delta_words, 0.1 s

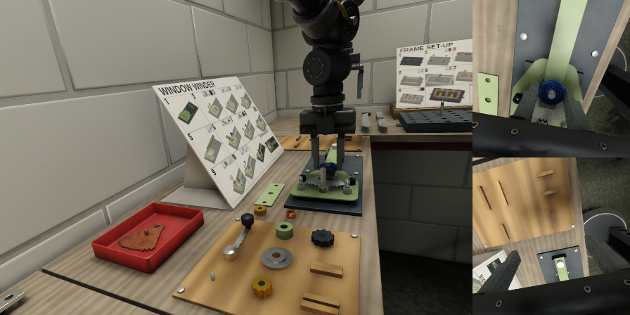R 316 93 850, 0 100 0, 91 0 -42, 100. L 186 209 568, 0 100 0, 91 0 -42, 38. Base. Camera 1126, -3 29 96, 99 11 0

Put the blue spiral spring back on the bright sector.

R right 0 L down 3 tipaway 0 close 10 B500500500
